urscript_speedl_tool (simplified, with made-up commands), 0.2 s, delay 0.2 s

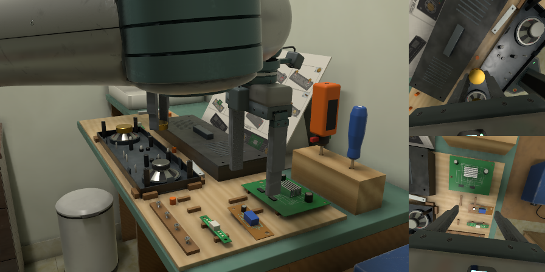R 85 273 620, 0 100 0, 44 0 -90, 106. L -122 282 988, 0 100 0, -38 0 -93, 45. Base. Camera 1167, 0 31 95, 100 1 0

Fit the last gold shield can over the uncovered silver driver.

right: speedl(in_tool([0.000, 0.000, 0.000, 0.00, 0.00, 0.00]), a=5)
right: rq_move(44)
left: speedl(in_tool([0.109, 0.209, 0.004, -0.01, 0.02, -0.06]), a=5)
left: rq_move(185)
set_base([0.000, 0.000, 0.00])
